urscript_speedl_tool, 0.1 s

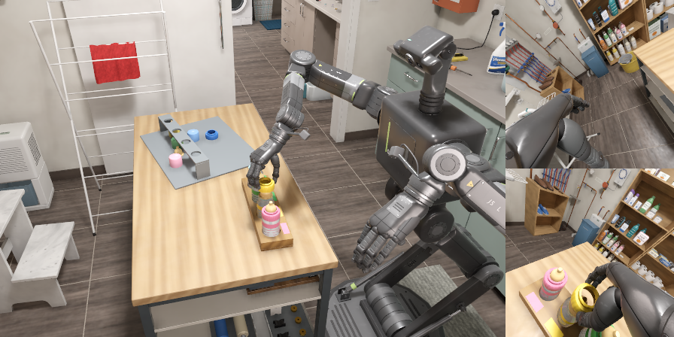R 25 785 1094, -1 98 -19, -84 -11 -53, 51, tips 15 12 124, 24 77 125, 6 78 125, -10 43 56, -22 42 51. L 255 634 635, 0 100 0, 89 0 45, 96, tips 15 12 123, 21 -106 124, 4 -106 125, -13 -107 122, -28 -104 102. Base. Camera 950, -1 55 83, 100 2 0

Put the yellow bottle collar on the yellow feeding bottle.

speedl(in_tool([-0.010, -0.009, 0.072, 0.00, 0.00, 0.00]), a=5) # right
rq_move(159) # right
set_thumb([0.000, 0.000, 0.000]) # right
set_index([0.000, 0.000, 0.000]) # right
set_middle([0.000, 0.000, 0.000]) # right
set_ring([0.000, 0.000, 0.000]) # right
set_little([0.000, 0.000, 0.000]) # right
speedl(in_tool([0.000, 0.000, 0.000, 0.00, 0.00, 0.00]), a=5) # left
rq_move(0) # left
set_thumb([0.000, 0.000, 0.000]) # left
set_index([0.000, 0.000, 0.000]) # left
set_middle([0.000, 0.000, 0.000]) # left
set_ring([0.000, 0.000, 0.000]) # left
set_little([0.000, 0.000, 0.000]) # left
set_base([0.000, 0.000, 0.00])
